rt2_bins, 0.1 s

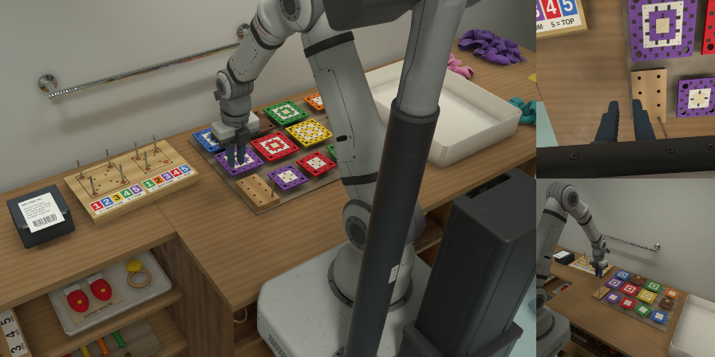R 541 18 123, 1 0 -100, 0 -100 0, 17. Base. Camera -419 578 994, 63 -43 -64, -55 -83 2

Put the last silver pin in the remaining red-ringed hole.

0 114 117 128 128 128 128 215 128 128 128
